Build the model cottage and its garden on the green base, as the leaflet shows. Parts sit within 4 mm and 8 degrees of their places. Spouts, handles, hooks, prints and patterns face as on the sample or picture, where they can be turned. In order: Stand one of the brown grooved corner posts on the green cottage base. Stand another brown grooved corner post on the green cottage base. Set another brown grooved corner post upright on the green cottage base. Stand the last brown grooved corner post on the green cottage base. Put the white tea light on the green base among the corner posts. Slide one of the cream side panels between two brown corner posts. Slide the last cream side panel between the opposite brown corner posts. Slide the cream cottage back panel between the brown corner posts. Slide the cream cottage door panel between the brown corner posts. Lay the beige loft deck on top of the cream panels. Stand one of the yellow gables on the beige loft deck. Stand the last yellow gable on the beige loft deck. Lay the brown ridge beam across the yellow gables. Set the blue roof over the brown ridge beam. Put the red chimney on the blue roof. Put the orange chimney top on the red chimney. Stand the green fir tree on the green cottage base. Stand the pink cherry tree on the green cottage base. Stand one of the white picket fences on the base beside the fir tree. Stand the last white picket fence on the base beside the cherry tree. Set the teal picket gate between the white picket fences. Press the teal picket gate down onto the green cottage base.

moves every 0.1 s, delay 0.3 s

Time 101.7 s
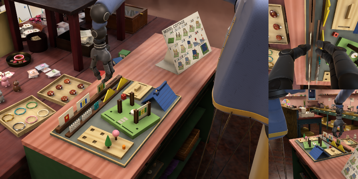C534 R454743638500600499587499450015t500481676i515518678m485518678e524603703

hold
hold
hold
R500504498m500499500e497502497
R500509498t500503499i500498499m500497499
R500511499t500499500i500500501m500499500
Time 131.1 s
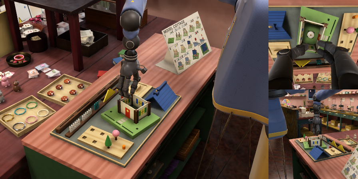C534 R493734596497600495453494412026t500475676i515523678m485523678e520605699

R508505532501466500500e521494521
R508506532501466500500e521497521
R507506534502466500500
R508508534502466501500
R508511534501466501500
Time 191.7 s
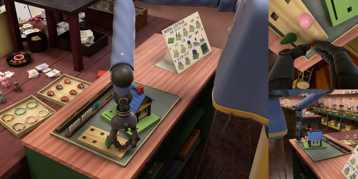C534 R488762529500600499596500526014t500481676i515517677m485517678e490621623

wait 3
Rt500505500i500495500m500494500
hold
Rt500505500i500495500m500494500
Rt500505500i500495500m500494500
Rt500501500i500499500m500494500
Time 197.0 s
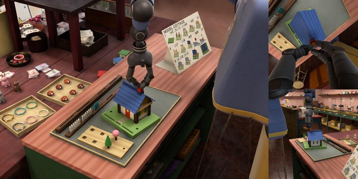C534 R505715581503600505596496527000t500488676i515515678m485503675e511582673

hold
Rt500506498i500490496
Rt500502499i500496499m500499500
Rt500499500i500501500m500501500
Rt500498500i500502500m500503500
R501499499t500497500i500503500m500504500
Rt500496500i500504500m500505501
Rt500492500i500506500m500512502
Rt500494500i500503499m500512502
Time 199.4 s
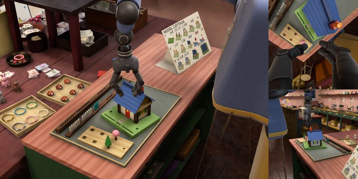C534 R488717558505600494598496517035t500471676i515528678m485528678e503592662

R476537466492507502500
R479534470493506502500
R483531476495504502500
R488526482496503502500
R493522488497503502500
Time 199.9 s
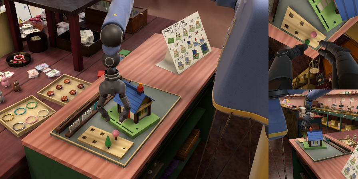C534 R474737539503598479600498505035t500471676i515528678m485528678e497614655

R497516494
R499511497e499507499
R501505499
hold
hold
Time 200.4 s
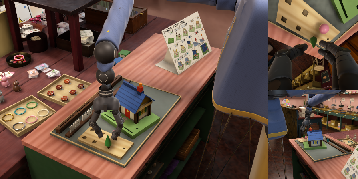C534 R469749533500597474600500500035t500471676i515528678m485528678e495624652

R500500498
R500505498t500502500i500499500m500499500
R501511499t500507498i500495499m500495499
R501515499t500502500i500498500m500498500
R501515499t500507498i500494499m500494499
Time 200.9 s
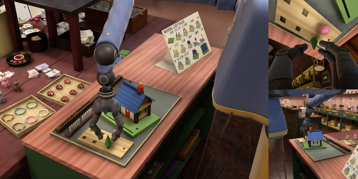C534 R469751532500597474600500500035t500471676i515528678m485528678e495625652

R501511499t500498501i500501501m500501501
R501506499
R501503499
Ri500501500
hold
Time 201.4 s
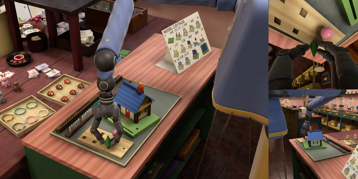C534 R469758532500597474600500500028t500474676i515525678m485525678e495630651

hold
hold
hold
Rt500504500i500495500m500494500
hold
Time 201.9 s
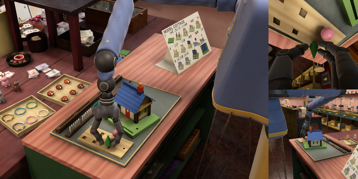C534 R469758532500597474600500500030t500473676i515526678m485526678e495630651

Rt500504500i500495500m500494500
Rt500499500i500495500m500499499
Rt500499500i500495500
Rt500501500i500499500m500498499
Rt500507498i500498499m500494499
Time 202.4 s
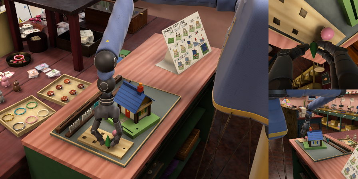C534 R469758532500597474600500500023t500476677i515521678m485521679e495630651

Rt500512497i500495498m500491498
R501496499
R501489499t500510497i500493498
R497482501500499500500i500493497m500491497
R491476504
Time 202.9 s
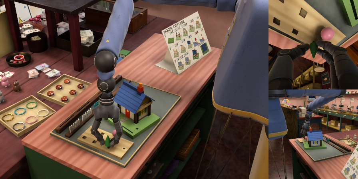C534 R469758533500597474600500500020t500477676i515520678m485520678e495630651

R481475510500496500500
R470479516500492499500e502481505
R461485522500488499500i500492498m500490497e501480500
R456490527500484500500t500510496
R455493532501481500500t500512496i500491497m500489496
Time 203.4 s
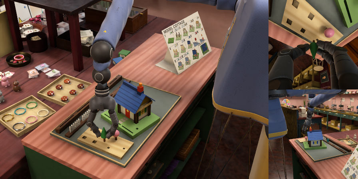C534 R461747537502596474600500507020t500478676i515520678m485520678e496621654

R458497536501480500500t500513495i500490496m500488496
R467499541501479500500
R482503547501478500500
R499504549501478500500e504485507
R519504547501478500500e507482514
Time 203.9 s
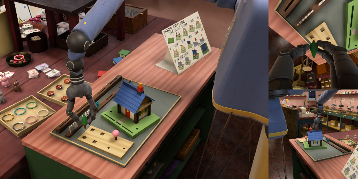C534 R438744556512597477591499541019t500478676i515519678m485520678e496612651

R534504542501478500500e509482519
R541503537501479500500e510483521
R543503531501482500500e510485520
R540503525501485500500e509488517
R534504520501488499500e507495515
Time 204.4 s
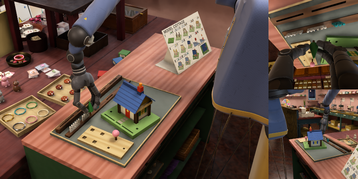C534 R449747581519597484566499575019t500478676i515519678m485520678e500602661

R527504515501492499500e506507518
R521505510501495499500e504513516
R513505505501497499500e501510507
R507503501500498500500
R503501499500499500500
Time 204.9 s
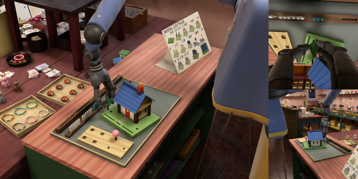C534 R466750593522597489550498586019t500478676i515519678m485520678e505601671

hold
hold
hold
R500500499
R500502500
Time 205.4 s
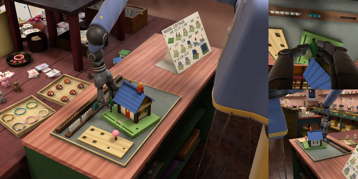C534 R468751593522597490549498587019t500478676i515519678m485520678e505602672

R500504500
R500505499
R500505499
R501504499
R501504499
R501504499
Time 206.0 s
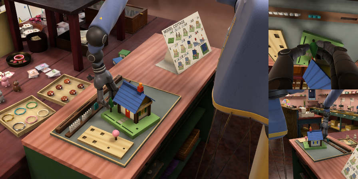C534 R467753594522597490549498587019t500478676i515519678m485520678e504604672

R500504499i500491497m500487495
R500504499
R501505499
R501505499500500500500
R501504499
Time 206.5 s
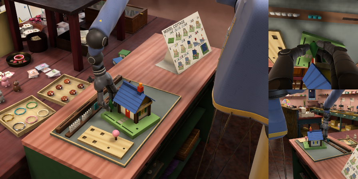C534 R467756594522597490549498587019t500478676i515519678m485520678e504606672

R501502499
hold
hold
Rt500507498i500495499m500493498
R501501498t500501500i500499500m500499500
Rt500499500i500501500m500501500
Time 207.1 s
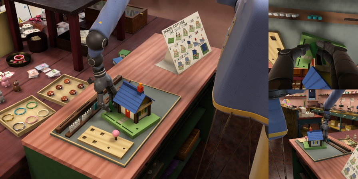C534 R467758594523597489549498587020t500477676i515520678m485520678e504607672

R501499499t500497500i500503500m500502500
R501491499t500496500i500504500m500503500
R500480499t500494500i500508500m500507500
R498471500
R495465501
R493458502
R492453501500503499500e509471503
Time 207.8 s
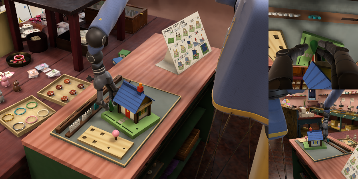C534 R467750594522597489549498587033t500471676i515527678m485527678e505602673

R493453498500514499500e512478512
R494455494500525499500e515489523
R498461490499530499500e515498526
R500468485499532499500e513505525
R503476479499532500500e510509521
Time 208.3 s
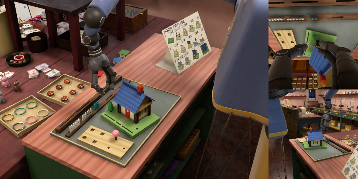C534 R463726594520597485565498576036t500470676i515529678m485528678e512589679

R505484474499531500500e506512516
R508492471499531500500e503517513
R510498471499532500500e501519510
R511503472499532500500
R510505473499532500500
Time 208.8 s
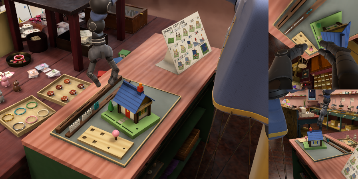C534 R464715582508596474597499525036t500470676i515529678m485528678e516593689

R511508473499532500500
R511509473499531501500e491517492
R511510473499531501500e489515488
R511511474499532501500e486515481
R511514473499532501500e483515475
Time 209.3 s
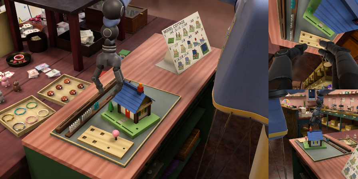C534 R469719568491596473594499465036t500470676i515529678m485528678e513602688

R510517473500532501500e480514468
R510520473500531501500e478516460
R510524474500531501500e478517455
R509527478500529501500
R507528482500524501500
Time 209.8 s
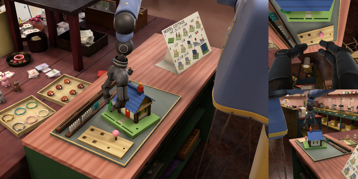C534 R474728554476595482558499418036t500470676i515529678m485528678e503610671

R505527488500514501500
R504525493
R503518496
R502511498
R501505499
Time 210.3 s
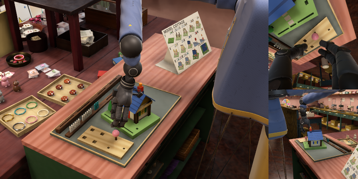C534 R477743546470595491526499403036t500470676i515529678m485528678e496621654

hold
hold
R501504498e499500498
R502510498t500504499i500497499m500497499e498505498
R502513498t500502500i500498500m500498500e499512500
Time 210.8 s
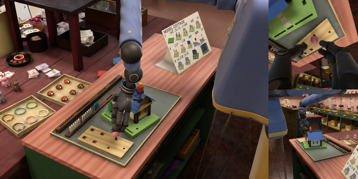C534 R478746546470595491526499404036t500470676i515529678m485528678e495624653

R501514498t500505499i500496499m500496499
R501514499t500499500i500501500m500501500
R501512499t500499500i500500501m500500501
R501508498i500500501m500501501
R501504498
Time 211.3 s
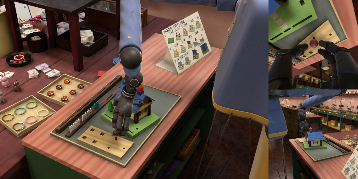C534 R478753546470595491526499404030t500473676i515526677m485526677e495628652

Rt500500501
R501500499
hold
hold
Rt500505500i500495500m500495500
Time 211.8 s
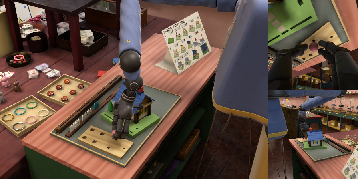C534 R478756546470595491526499404032t500472677i515526678m485527678e495630652

Rt500506500i500494500m500494500
Rt500506500i500494500m500494500
Rt500501499i500499499m500499499
Rt500505498i500496498m500496498
Rt500509496i500493497m500493497
Rt500512496i500491497m500491497
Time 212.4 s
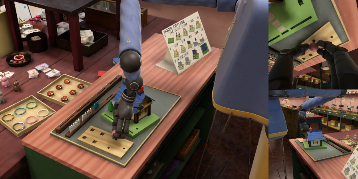C534 R478756546470595491526499404025t500476677i515522679m485523679e495630652

hold
Rm500492498
hold
hold
R500491499
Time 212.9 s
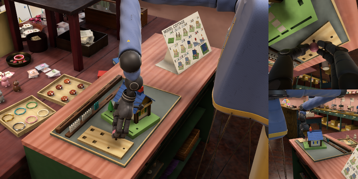C534 R478756546470595491526499404022t500477676i515522678m485522678e495631652

R502484498501501500500
R511483495501507500500
R521487493500513500500e494489480
R527491491500519500500e493477465
R529494493500523500500e492472455
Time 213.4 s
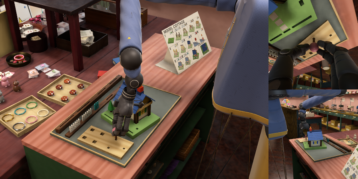C534 R480751545470595493522500402022t500477676i515522678m485522678e494627650

R530496498500526500500e495466453
R529494503500528500500e497469457
R527498512500529500500e500471463
R520495519500529500500e501477479
R515497523500527499500e501492498
